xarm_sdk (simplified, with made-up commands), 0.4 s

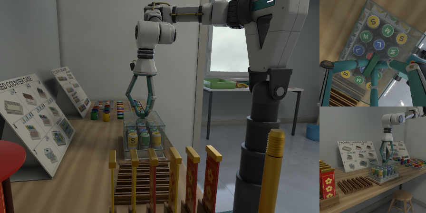R 466 -83 136, 3 0 -100, -100 7 -3, 7, tips 0 -15 198, 5 6 197, -4 6 197. Base. Camera 618 742 349, -25 -95 -21, -97 25 2
arm.set_servo_cartesian([465.6, -82.9, 135.7, -178.3, 0.1, -94.3])
arm.set_gripper_position(36)
arm.move_thumb(0.0, -14.9, 198.4)
arm.move_index(4.5, 6.3, 196.6)
arm.move_middle(-4.3, 6.2, 196.8)
base.move(0.0, 0.0, 0.0)

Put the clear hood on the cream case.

arm.set_servo_cartesian([465.3, -82.4, 132.4, -178.2, 0.1, -94.3])
arm.set_gripper_position(64)
arm.move_thumb(0.0, 6.5, 190.2)
arm.move_index(-12.5, -9.7, 186.6)
arm.move_middle(13.3, -9.1, 186.8)
